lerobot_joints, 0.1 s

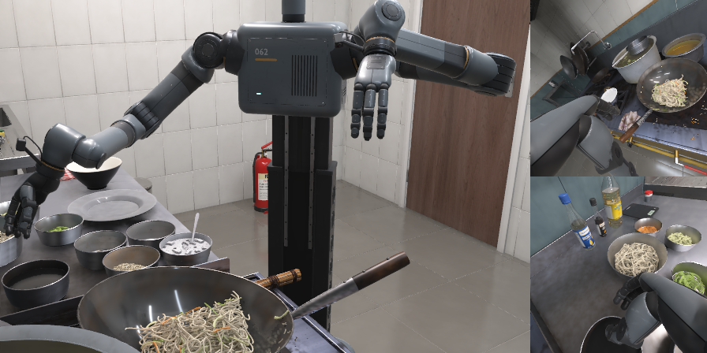R joints 9 47 -9 92 20 -78 145, 593 -517 143, 67 11 -73, -35 -82 -45, 36, tips 17 20 124, 26 73 124, 6 73 124, -15 74 121. L joints 23 80 -7 143 65 -88 59, 480 236 398, 0 0 -100, -100 0 0, 96, tips 17 13 122, 29 -106 123, 6 -107 125, -18 -107 121. Torso joints 791. Camera 1516 314 636, -91 -25 -32, -26 97 -1
{"right_j1.pos": 8.7, "right_j2.pos": 46.7, "right_j3.pos": -9.1, "right_j4.pos": 91.8, "right_j5.pos": 19.9, "right_j6.pos": -77.9, "right_j7.pos": 144.8, "right_grip.pos": 38, "right_thumb_x.pos": 16.6, "right_thumb_y.pos": 20.5, "right_thumb_z.pos": 123.8, "right_index_x.pos": 25.9, "right_index_y.pos": 73.0, "right_index_z.pos": 124.4, "right_middle_x.pos": 5.6, "right_middle_y.pos": 73.3, "right_middle_z.pos": 124.5, "right_ring_x.pos": -15.0, "right_ring_y.pos": 73.7, "right_ring_z.pos": 121.2, "left_j1.pos": 23.5, "left_j2.pos": 79.5, "left_j3.pos": -6.7, "left_j4.pos": 142.6, "left_j5.pos": 65.0, "left_j6.pos": -87.9, "left_j7.pos": 59.1, "left_grip.pos": 100, "left_thumb_x.pos": 16.9, "left_thumb_y.pos": 12.6, "left_thumb_z.pos": 122.0, "left_index_x.pos": 29.1, "left_index_y.pos": -106.0, "left_index_z.pos": 123.5, "left_middle_x.pos": 5.6, "left_middle_y.pos": -106.9, "left_middle_z.pos": 124.6, "left_ring_x.pos": -18.0, "left_ring_y.pos": -107.0, "left_ring_z.pos": 121.0, "t1.pos": 790.8}

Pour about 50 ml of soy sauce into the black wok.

{"right_j1.pos": 8.6, "right_j2.pos": 44.6, "right_j3.pos": -10.5, "right_j4.pos": 87.9, "right_j5.pos": 17.7, "right_j6.pos": -74.1, "right_j7.pos": 145.7, "right_grip.pos": 38, "right_thumb_x.pos": 16.4, "right_thumb_y.pos": 20.5, "right_thumb_z.pos": 123.1, "right_index_x.pos": 25.7, "right_index_y.pos": 73.3, "right_index_z.pos": 124.2, "right_middle_x.pos": 5.6, "right_middle_y.pos": 73.6, "right_middle_z.pos": 124.5, "right_ring_x.pos": -15.3, "right_ring_y.pos": 73.6, "right_ring_z.pos": 121.3, "left_j1.pos": 23.3, "left_j2.pos": 79.6, "left_j3.pos": -6.6, "left_j4.pos": 142.5, "left_j5.pos": 65.1, "left_j6.pos": -87.8, "left_j7.pos": 59.0, "left_grip.pos": 100, "left_thumb_x.pos": 16.8, "left_thumb_y.pos": 12.6, "left_thumb_z.pos": 122.0, "left_index_x.pos": 29.1, "left_index_y.pos": -106.0, "left_index_z.pos": 123.5, "left_middle_x.pos": 5.6, "left_middle_y.pos": -106.9, "left_middle_z.pos": 124.6, "left_ring_x.pos": -18.0, "left_ring_y.pos": -107.0, "left_ring_z.pos": 121.0, "t1.pos": 790.8}
